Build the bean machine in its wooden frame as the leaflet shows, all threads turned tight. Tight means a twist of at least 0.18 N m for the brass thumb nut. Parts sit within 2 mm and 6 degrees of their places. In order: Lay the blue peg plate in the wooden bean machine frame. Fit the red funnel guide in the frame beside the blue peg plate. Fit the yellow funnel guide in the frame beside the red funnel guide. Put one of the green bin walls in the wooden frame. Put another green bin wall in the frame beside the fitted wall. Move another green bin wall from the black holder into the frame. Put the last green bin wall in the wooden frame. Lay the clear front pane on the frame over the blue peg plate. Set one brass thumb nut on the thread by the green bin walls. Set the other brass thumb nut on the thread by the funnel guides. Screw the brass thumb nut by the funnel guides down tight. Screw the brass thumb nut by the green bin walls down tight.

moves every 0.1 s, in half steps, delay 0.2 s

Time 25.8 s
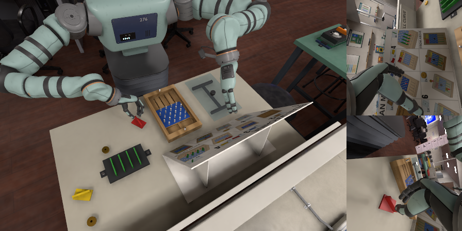C556 R469650352524591467581500559014t513526605i518552605m504552605e368607356 L552607342547588494514499599080t513510603i518411604m503410605e582579423

hold
hold
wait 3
L500494504
hold
hold
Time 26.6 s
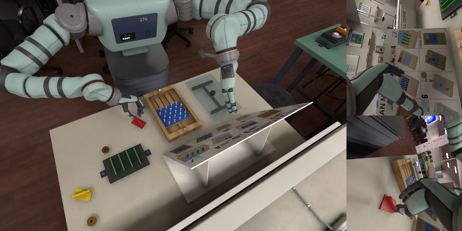C556 R469650352524591467581500559014t513526605i518553605m504553605e368607356 L552606342547588494514500599080t513510603i518411604m503410605e582579424

hold
R501508502
R501520502
R500522500
R498520501
R499516503 L499496503
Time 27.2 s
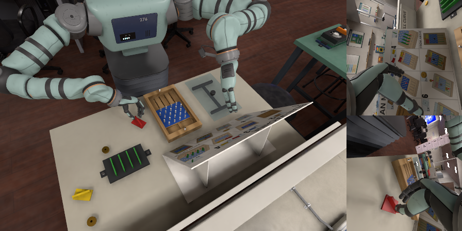C556 R469653352524591467581500559014t513526605i518553605m504553605e368609357 L552606342547588494514500599080t513510603i518411604m503410605e582579424

R500510504
R501504502
R501500502
hold
hold
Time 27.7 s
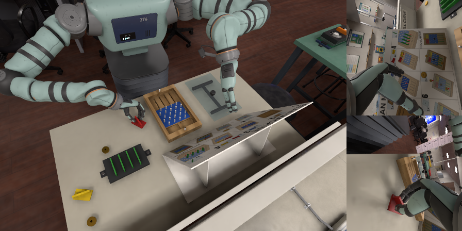C556 R469657352524591467581500559014t513526605i518553605m504553605e369611357 L552606342547588494514500599080t513510603i518411604m503410605e582579424

Rt500503500i500497500m500497500
Rt500506500i500495500m500495500
Ri500495500m500494500
Rt500505500i500494500m500494500
Rt500505500i500494500m500494500
Rt500501499m500499499
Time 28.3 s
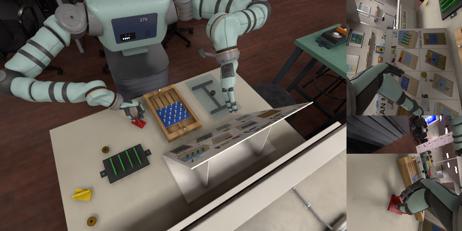C556 R469657352524591467581500559005t513530605i518548606m504548606e369611357 L552606342547588494514500599080t513510603i518411604m503410605e582579424

Rt500506497i499497498m500499498
Rt501511496i499495497m500498498
Rt501514495i499495496m500497498
R499494503t501512496i500494497
R499490503m500496498
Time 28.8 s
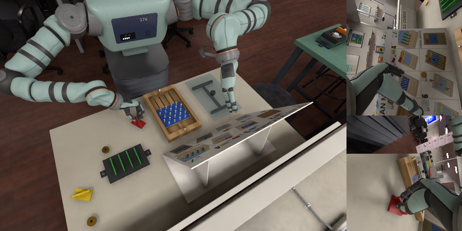C556 R469657352524591467581500559002t513531604i517546605m504546605e369611357 L552606342547588494514500599080t513510603i518411604m503410605e582579424

R501484502i500493498
R501478502
R499472503
R501464502
R511448500497496499500
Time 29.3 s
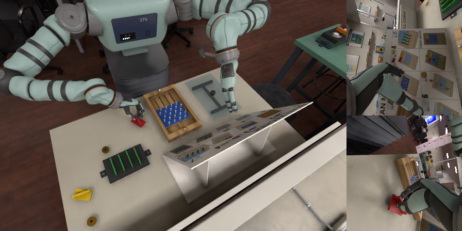C556 R469653352524591467581500559001t513532604i518546605m503546605e368609357 L552606342547588494514500599080t513510603i518411604m503410605e582579424

R522436499499490498500
R535450500499478498500
R548472499499468498500
R555484496499464498500
R557488497497464499500
